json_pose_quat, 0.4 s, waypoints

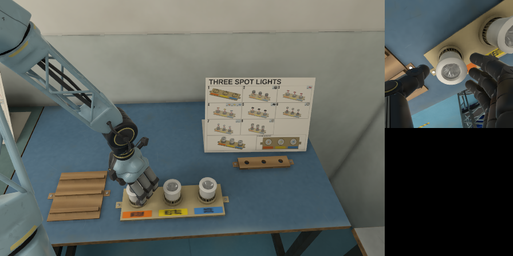R 472 -56 88, -3 -2 -100, -59 -81 3, 75, tips 0 -49 176, 30 47 178, 0 49 178, -30 47 178. Base. Camera -16 -194 873, 69 -7 -72, -8 -100 2
{"arm": {"position": [0.472, -0.056, 0.088], "rotation": [0.012, 0.950, -0.312, -0.009], "gripper": 0.075, "thumb": [0.000, -0.049, 0.176], "index": [0.030, 0.047, 0.178], "middle": [0.000, 0.049, 0.178], "ring": [-0.030, 0.047, 0.178]}, "base": [0.000, 0.000, 0.000]}

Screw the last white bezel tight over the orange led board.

{"arm": {"position": [0.468, -0.056, 0.089], "rotation": [0.014, 0.994, 0.110, -0.001], "gripper": 0.073, "thumb": [0.000, -0.050, 0.176], "middle": [0.000, 0.047, 0.178], "ring": [-0.030, 0.046, 0.178]}}
